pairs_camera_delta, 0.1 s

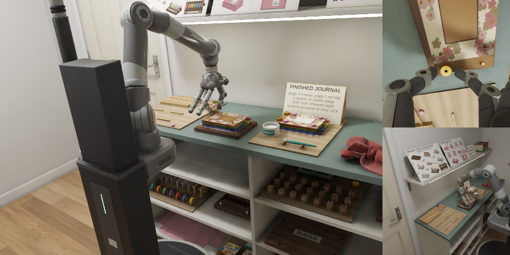R 114 -100 1642, 11 92 37, -78 31 -54, 33, tips 0 -30 176, 30 124 157, 0 27 178, -30 124 158. Base. Camera 1435, -11 -92 -37

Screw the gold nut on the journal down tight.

position x=+0 y=-1 z=-2 rotation rx=-2.7 ry=-23.5 rz=-9.5 grip=+1 thumb thumb_x=+0 thumb_y=+0 thumb_z=+0 index index_x=+0 index_y=+0 index_z=+0 middle middle_x=+0 middle_y=+0 middle_z=+0 ring ring_x=+0 ring_y=+2 ring_z=-1 | base forward=+0 left=+0 turn_left=+0.0
